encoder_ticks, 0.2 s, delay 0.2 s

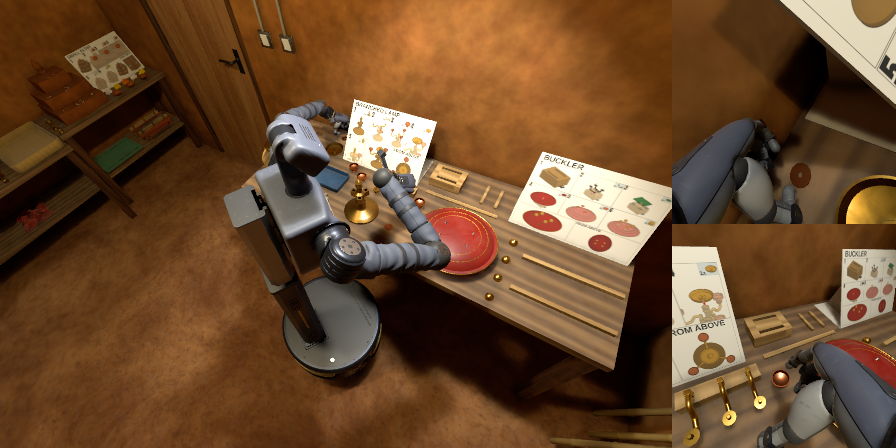R joints 60 11 -74 116 24 -99 111, 467 93 182, 10 44 -89, 96 -29 -4, 61, tips 15 -5 124, 15 98 126, 6 44 75, -10 40 66, -21 39 59. L joints 51 73 -73 42 129 -41 -53, 497 698 38, 0 0 -100, -100 0 0, 29, tips 16 -17 107, 16 -77 107, 6 -44 74, -10 -40 66, -22 -39 59. Torso joints 670. Base. Camera -56 -650 1165, 17 58 -80, 89 -43 -12
2735,2175,1208,3365,2322,923,3316,61,15,-5,124,15,98,126,6,44,75,-10,40,66,-21,39,59,2634,2879,1217,2530,3515,1584,1447,29,16,-17,107,16,-77,107,6,-44,74,-10,-40,66,-22,-39,59,670,0,0,2048

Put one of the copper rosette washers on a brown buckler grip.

2735,2175,1208,3365,2322,923,3316,61,15,-5,125,15,98,126,6,44,75,-10,40,67,-21,39,58,2623,2868,1223,2516,3523,1587,1434,29,16,-16,107,16,-77,107,6,-44,74,-10,-40,65,-21,-39,60,670,0,0,2048
